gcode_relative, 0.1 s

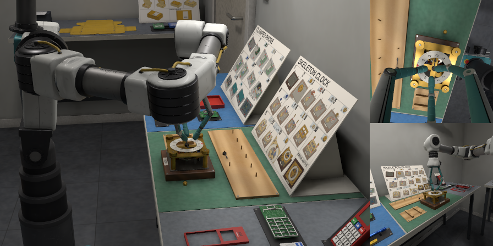R 438 -130 100, -1 0 -100, -92 39 1, 19, tips 0 -16 199, 13 7 199, -14 9 199. Camera 179 -1413 683, 17 91 -38, 98 -19 -1

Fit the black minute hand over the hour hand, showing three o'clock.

G91 G1 X20.3 Y6.7 Z-7.7 A-0.2 B-0.1 C-1.8 S20.0
M100 (index) 0.1 0.1 1.0
M100 (middle) -1.0 0.0 1.0
